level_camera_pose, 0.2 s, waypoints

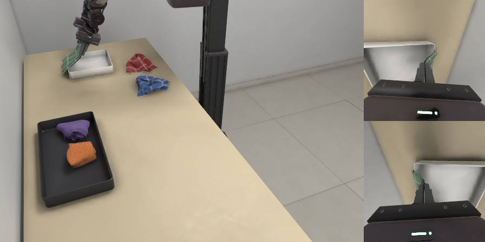R -561 676 1645, -40 87 -27, 83 47 29, 3. L -512 677 1504, -48 88 -4, -83 -47 -29, 3. Base. Camera 803, 0 60 80, 100 0 0
R360669661460587473583547529003 L372669626452588496417453471003 B500500500

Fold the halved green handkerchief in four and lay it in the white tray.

R362671662460588473583547529003 L374671627452588496417453471003
